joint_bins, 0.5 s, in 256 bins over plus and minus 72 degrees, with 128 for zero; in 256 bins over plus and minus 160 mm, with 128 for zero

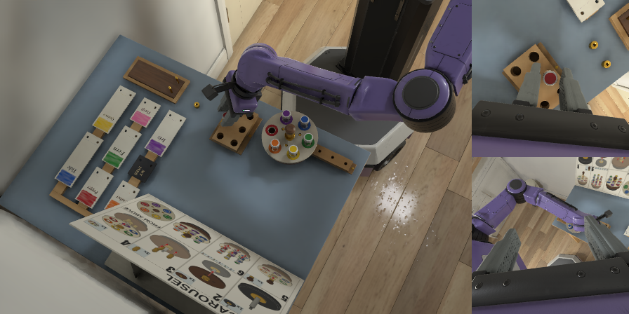R joints 144 63 85 122 121 70 -5, 356 -66 582, 24 75 -61, 83 -49 -27, 94. L joints 74 24 78 94 34 67 36, 526 -2 67, 37 -20 -91, -48 -88 0, 30. Torso joints 808. Camera 775 455 1137, -17 -31 -93, -75 66 -9

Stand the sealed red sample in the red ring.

128 128 128 128 128 128 128 255 132 130 129 132 130 132 127 0 128
